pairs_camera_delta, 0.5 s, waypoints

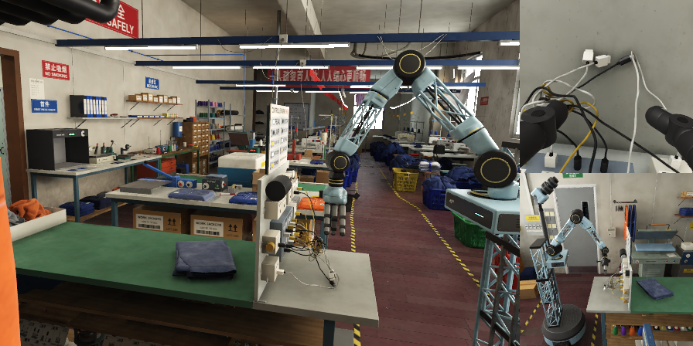R 308 226 1569, -3 99 16, -14 15 -98, 76, tips 0 -50 176, 30 124 158, 0 50 178, -30 124 157. Base. Camera 702, 3 -99 -15

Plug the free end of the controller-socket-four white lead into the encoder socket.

position x=+79 y=-5 z=+14 rotation rx=-2.1 ry=+1.7 rz=-12.4 grip=+42 thumb thumb_x=+0 thumb_y=-22 thumb_z=+0 index index_x=+0 index_y=+1 index_z=+0 middle middle_x=+0 middle_y=+21 middle_z=+0 ring ring_x=+0 ring_y=+0 ring_z=+0 | base forward=+0 left=+0 turn_left=+0.0
